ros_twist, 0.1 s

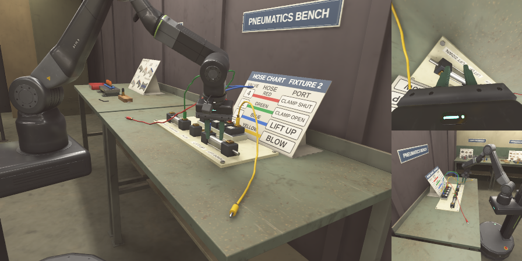R 485 -385 90, 23 18 -96, -61 79 0, 32. Base. Camera -108 -986 356, 62 73 -29, 77 -64 3

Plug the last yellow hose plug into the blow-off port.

twist: {linear: {x: -0.109, y: -0.186, z: -0.010}, angular: {x: -0.51, y: 0.78, z: -0.14}}
gripper: {position: 0.032}
cmd_vel: {linear: {x: 0.000, y: 0.000}, angular: {z: 0.00}}
